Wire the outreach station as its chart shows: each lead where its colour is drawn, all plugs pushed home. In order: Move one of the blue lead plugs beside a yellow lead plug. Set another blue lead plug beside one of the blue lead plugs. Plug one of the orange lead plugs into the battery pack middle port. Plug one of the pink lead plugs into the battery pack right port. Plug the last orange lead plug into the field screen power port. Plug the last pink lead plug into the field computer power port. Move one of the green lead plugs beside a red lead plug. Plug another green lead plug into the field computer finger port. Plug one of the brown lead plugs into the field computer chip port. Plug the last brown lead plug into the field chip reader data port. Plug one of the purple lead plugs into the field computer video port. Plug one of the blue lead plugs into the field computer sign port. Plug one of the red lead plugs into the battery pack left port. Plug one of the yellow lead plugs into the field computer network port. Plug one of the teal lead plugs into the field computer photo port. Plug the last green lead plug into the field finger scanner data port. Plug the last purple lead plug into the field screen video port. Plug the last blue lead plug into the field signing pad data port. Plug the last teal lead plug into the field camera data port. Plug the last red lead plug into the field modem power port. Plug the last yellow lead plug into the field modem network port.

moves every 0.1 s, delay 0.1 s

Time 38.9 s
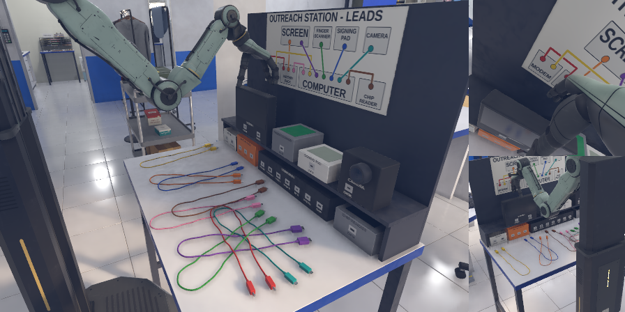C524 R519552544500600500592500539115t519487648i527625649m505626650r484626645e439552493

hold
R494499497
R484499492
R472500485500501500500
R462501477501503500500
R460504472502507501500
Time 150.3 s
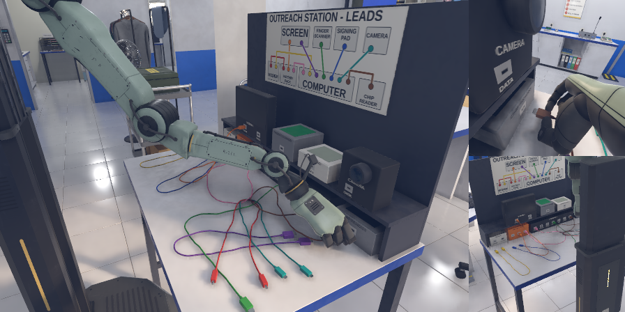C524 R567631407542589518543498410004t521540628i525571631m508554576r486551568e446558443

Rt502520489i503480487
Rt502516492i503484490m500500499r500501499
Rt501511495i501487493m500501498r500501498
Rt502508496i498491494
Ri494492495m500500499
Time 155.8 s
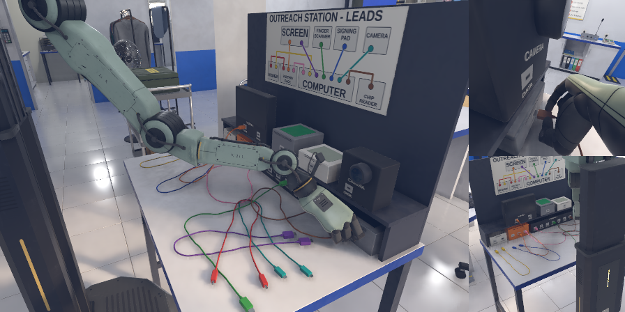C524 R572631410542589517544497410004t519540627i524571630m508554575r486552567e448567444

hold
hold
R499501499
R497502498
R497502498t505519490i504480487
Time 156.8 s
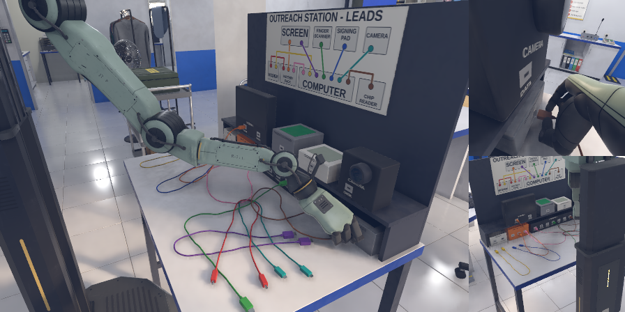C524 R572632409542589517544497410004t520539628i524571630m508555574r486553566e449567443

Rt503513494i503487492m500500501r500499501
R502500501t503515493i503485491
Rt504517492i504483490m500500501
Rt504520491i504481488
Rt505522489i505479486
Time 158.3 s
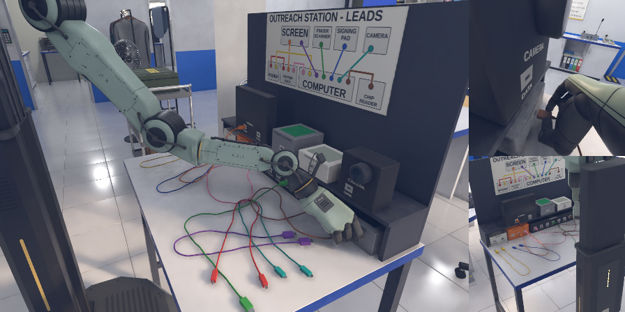C524 R572631409542589517544497410005t520539628i524571630m508555575r486553566e449567443

Rt503514494i503486492
Rt503517492i503484490
Rt504520490i504481488m500500501
R501500501t503521489i502479487
R502500502
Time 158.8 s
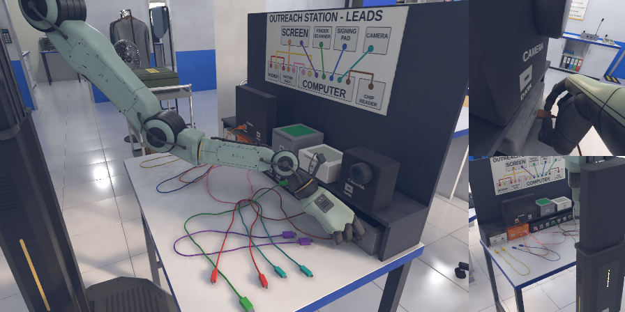C524 R572631409542589517544497410004t521540628i528571630m508555575r486552567e449567443

R502501502t504517492i502482489m500500499
R502500503t504516492
R502500503t505519490i503480487
R503500504t506521489i505478486m500500501
R504500504
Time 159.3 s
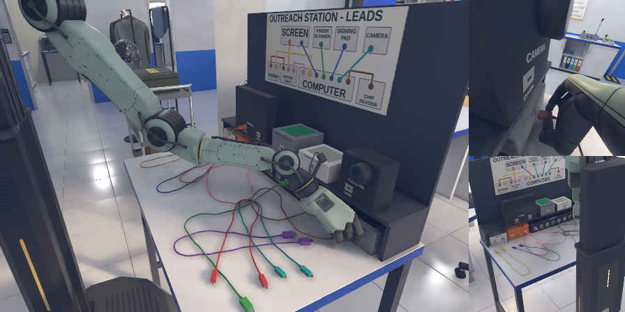C524 R573631409542589517544497410004t519540628i524571631m508555575r486552567e450566444

R504499505
R505499505
R505500505
R506500505
R506500505
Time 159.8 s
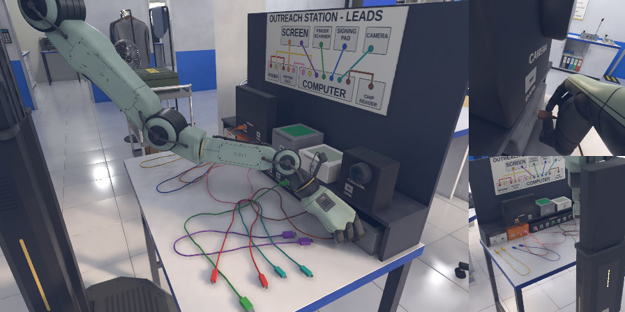C524 R573631410542589517544497410004t518540628i524571631m508555576r486552567e450566444

R507500506
R506500506
R506499506
hold
R503500504
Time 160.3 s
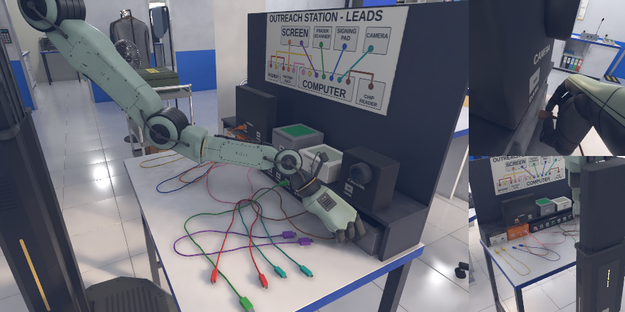C524 R574631410542589517544497410004t518540628i524571631m508555576r486552567e452565444

R500500501
R500500501
R500500501
hold
hold
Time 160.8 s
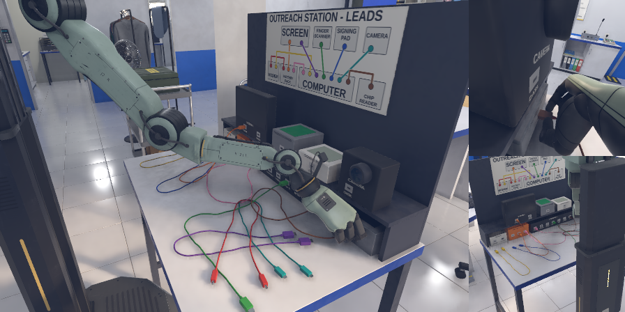C524 R574631410542589517544497410004t519540628i524571631m508555576r486552567e451565444

R500501502
R499501503
R500500504
R501500503
R503500503
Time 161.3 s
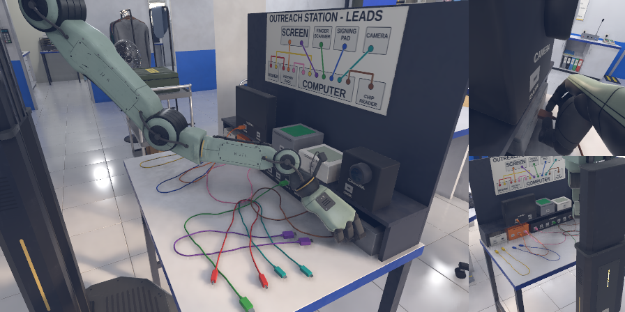C524 R574631411542589517544497410004t520539628i524571631m508555576r486552567e450566444

R504499504
R504499504
R505500504
R506500504
R506500505
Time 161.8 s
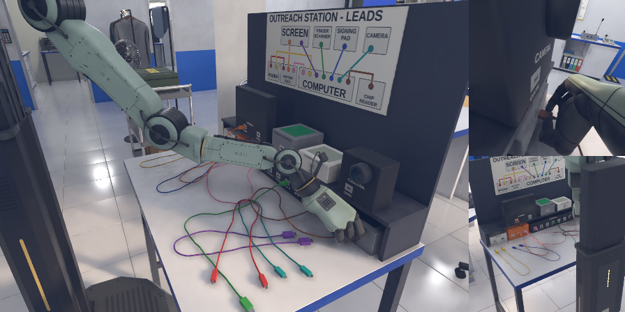C524 R574631411542589517544497410004t519539628i524571631m508555576r486552567e451565444

hold
R506499506
R504499504
R502499502
R502500502
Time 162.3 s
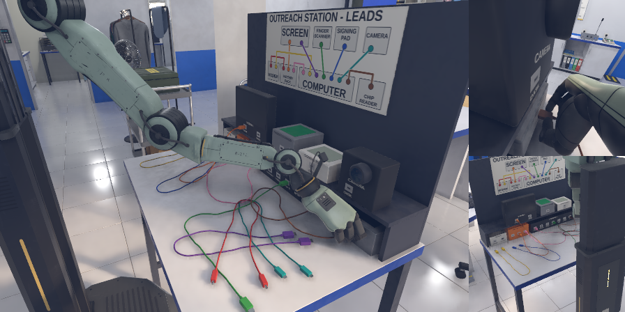C524 R574631411542589517544497410004t519539628i524571631m508555576r486552567e451565444

R502500502
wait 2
R502500503t503511495i503488493
Rt500501500i500499500
Rt500499500i499500500
Ri499501500
Rt500499500i500501500
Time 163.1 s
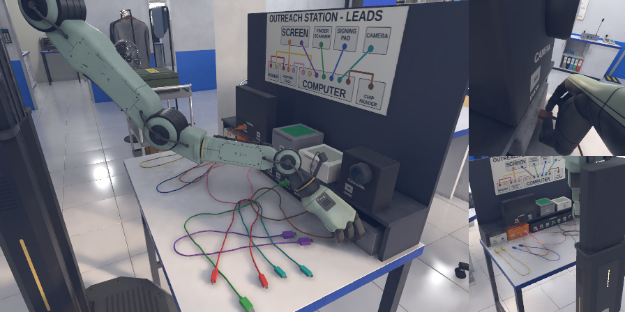C524 R574631411542589517544497410006t519539628i524572631m508555576r486552567e451565444

Rt500498500i500501500
Rt500495501i499504500
Rt500496500
Rt501499500m500500501r500500501
Rt502501500m500499506r500498506
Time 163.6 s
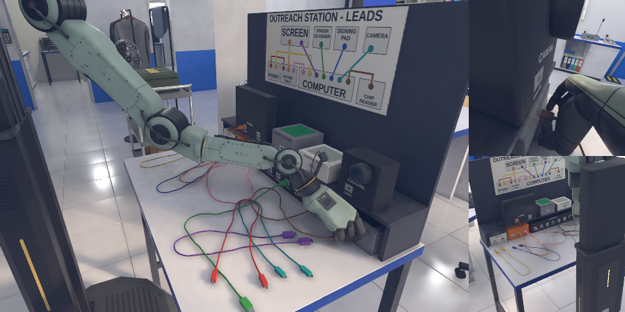C524 R575631411542589517544497410012t519534629i523576631m508555576r486552567e451565444

Ri500500499m500500507r500497508
R499500501t502501500m500500507r500497508
R497495500m500500506r500499506
R494487499m500499505r500500504
R487486499500502500500m500498505r500500503
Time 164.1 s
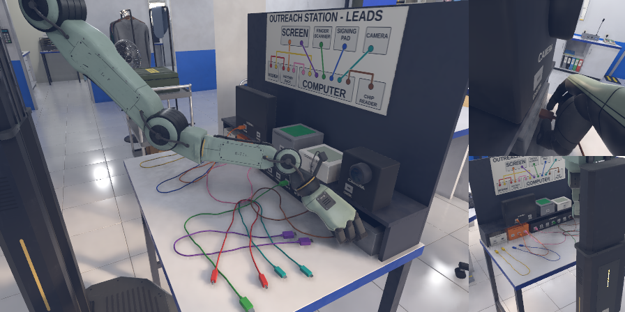C524 R574630411542589517544497410011t521535628i523577630m508554585r487548577e450566444

R479493501500504500500m500500502
R469499505501506500500m500500502
R458504508501509500500
R451507509501511500500
R449508509501512501500
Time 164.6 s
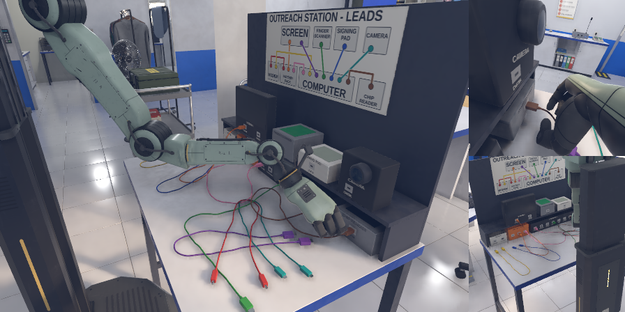C524 R560627413544589514535497406010t522536628i523577630m508553589r487548580e436577448

R449508510501512501500
R450508510501512501500
R457508508501511501500
R468506506501508500500
R480504503501505500500
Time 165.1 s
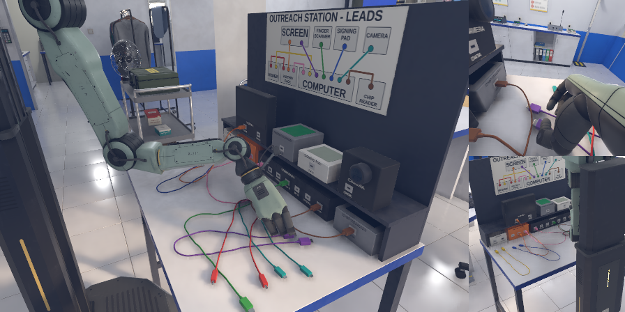C524 R535630417545589506515499401010t522536628i523577630m508553590r487548580e413586455

R492502501500502501500
hold
hold
hold
R508505502t501498500i500502500
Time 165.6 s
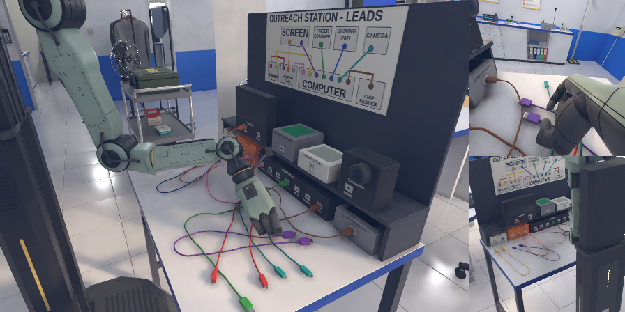C524 R528632419545589504509500400010t522536628i523577630m508553590r487548580e409587455

R517512503i500503500
R517517502
R511518502t500499500
R504512505
R500505507
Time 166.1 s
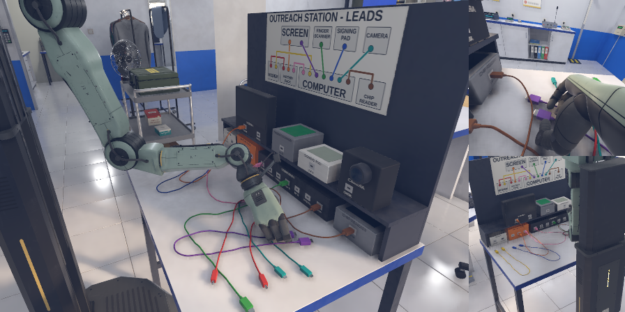C524 R534639420545589504509500400014t523534628i523580630m508553590r487548580e416586455

R499503506
R499504503
R500504500
hold
Ri499499500
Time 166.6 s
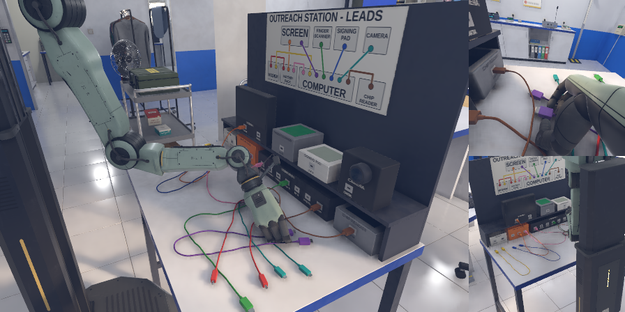C524 R534640422546589504509499400014t523534628i523580630m508553590r487548580e416586456

Rt499499501
hold
Rt499501501i500499500
R500502500t500504501i501495501
hold
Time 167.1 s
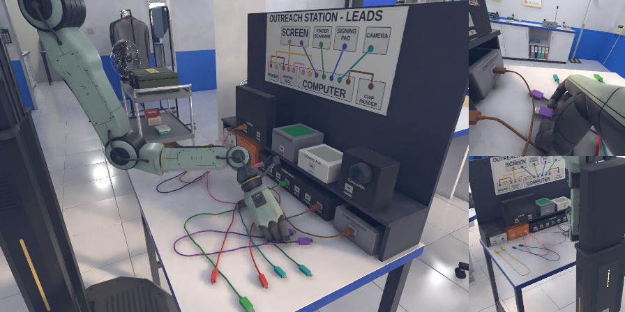C524 R534640422546589504509500400014t523533628i523579630m508553590r487548580e416586456

Rt500504500i501495500
Ri500494500
Rt499498500i500499499
R499500500t500507497i501491496m500500498r500500498
R496492500t501517492i503483490m500499496r500500496
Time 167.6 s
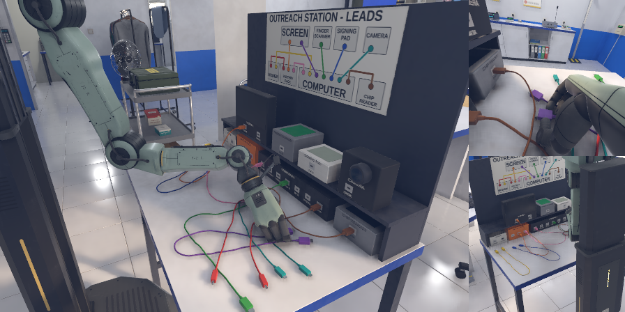C524 R534640422546589504509500400008t523536629i524574631m508553590r487548580e416586456

R492482500500499500500t502520490i504481489
R481475501500497500500t501516493i503484492m500500496r500500496
R468474503500496500500t500511495i502488494m500500496r500500497
R460476506500495500500m500500496r500500497
R458479511500495500500t501513494i503486493m500500496r500501497
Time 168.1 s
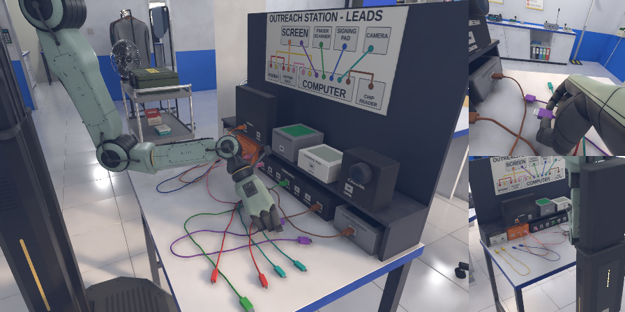C524 R526630423545589505513500401006t523538628i524573631m508552584r487548574e406588456

R462482522500495500500t501515493i503484491m500500496r500501497
R468485532499495500500t502518491i504482489m500500496r500501497
R476489540499495500500t501520490i504480488m500500497r500501497
R483492545500495501500t502522488i505478486m500501497
R487493547500495501500r500501498
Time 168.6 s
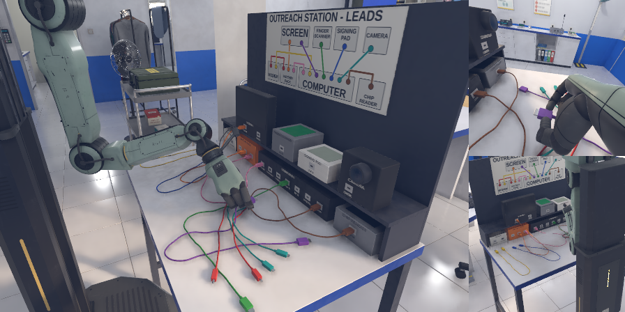C524 R506621437545589509522498402006t523538628i524573631m508552578r487550569e386590458

R488493548500495500500t502523488i504477486m500501499r500502499
R490494548500494500500
R494497547501494501500
R506504544501494501500
R520512539500494500500
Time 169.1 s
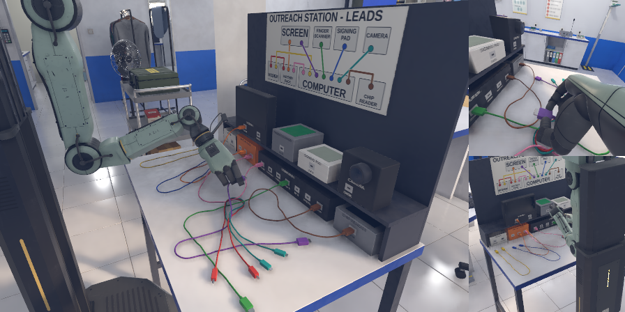C524 R500617463544589512531497405006t523538629i524573631m508554576r486552568e383590457

R531519533500495500500
R537522530501495500500
R539521527501495500500
R537519524500496500500
R530514519500497500500
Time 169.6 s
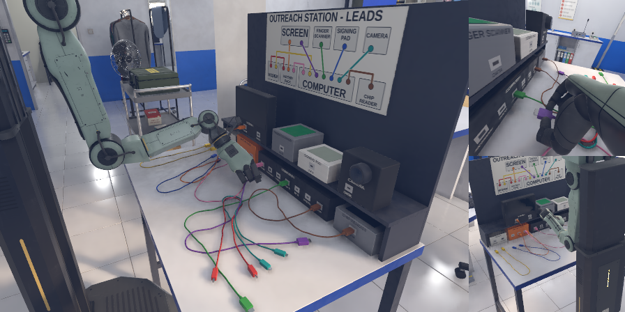C524 R517627481542589515540497408006t523538629i524573631m508554576r486552568e399589464

R522509513
R512504507
hold
Rt502522489i505478487m500501499
Rt502517492i504482490m500501498r500500499
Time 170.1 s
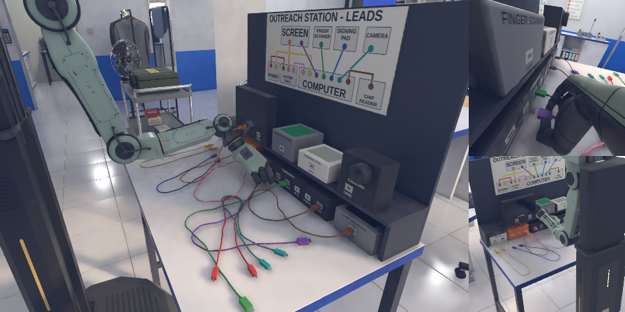C524 R527632487542589516542497409006t523538629i524573631m508554576r486552568e408587468

Rt501513494i503485492m500501498r500501498
Rt500510495i500488493
Ri496489494
Rt501511495m500499501r500499501
hold
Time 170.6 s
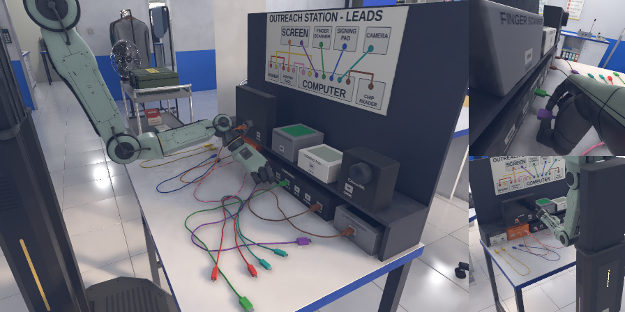C524 R527632487542589517542497409007t523537629i525572631m508555574r486553566e408587468

hold
R506500501501502499500
R511499503501503498500
R510499504
R508500504500501499500
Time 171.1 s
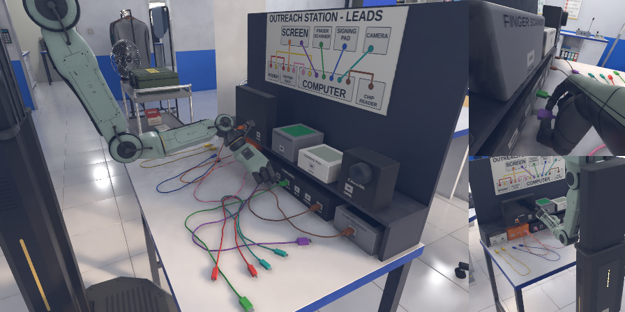C524 R529632488544588516540497408006t523537628i525572631m508554575r486552567e410586469

R506500503
R504499502
R503499502
R503500501
Rt502512495i501488494m500500501
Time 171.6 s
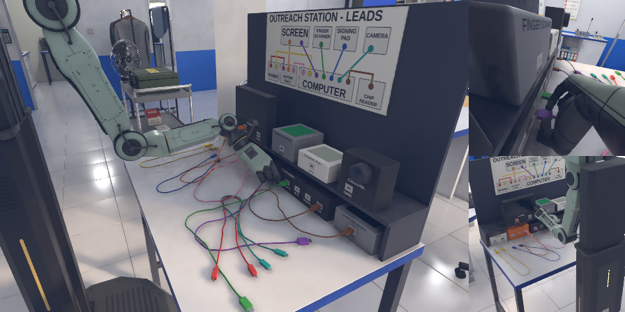C524 R533632489544588516539497408006t523537628i525572631m508554575r486552567e413585471

Rt503515493i502485492
Rt504517492i503483490
Rt504520491i504481489
R501499501t503522489i502479487
Rt503524488i502478486
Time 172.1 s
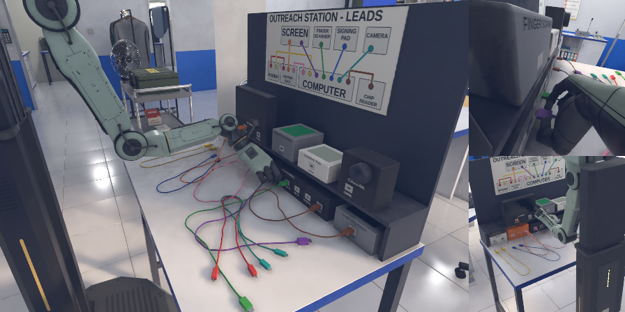C524 R533632489544588516539497408006t523538628i527572631m508554576r486552567e414585471

Rt504524487
hold
hold
R501500501
R502500501
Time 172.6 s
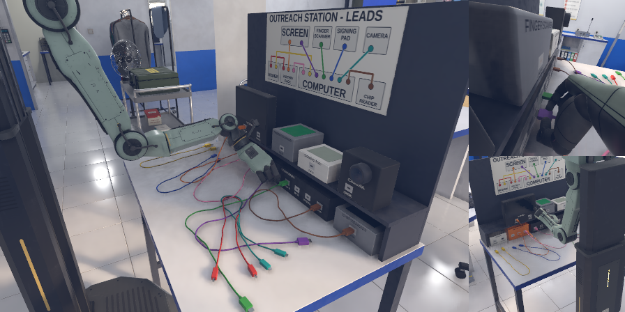C524 R533631489545588516539497408006t523538629i524572631m508554576r486552567e414585471

R503500501
R503499502
R503499503
R504499504
R505499504
